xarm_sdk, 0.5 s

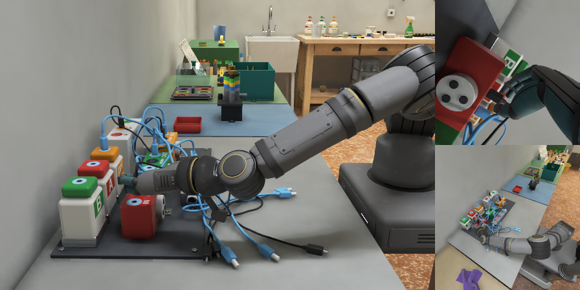R 624 167 102, 49 -83 -25, 87 49 5, 22, tips 13 22 104, 18 56 105, 4 57 105. Base. Camera 476 863 415, 0 -94 -33, -100 0 0
arm.set_servo_cartesian([624.1, 166.6, 101.8, 168.9, 75.1, 108.9])
arm.set_gripper_position(230)
arm.move_thumb(12.8, 22.4, 104.5)
arm.move_index(17.7, 56.4, 105.0)
arm.move_middle(3.8, 57.2, 105.1)
base.move(0.0, 0.0, 0.0)

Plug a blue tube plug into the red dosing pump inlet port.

arm.set_servo_cartesian([600.9, 203.4, 120.5, 174.8, 70.2, 115.6])
arm.set_gripper_position(306)
arm.move_thumb(12.8, 18.1, 104.5)
arm.move_index(17.7, 59.6, 105.0)
arm.move_middle(3.8, 60.2, 105.1)
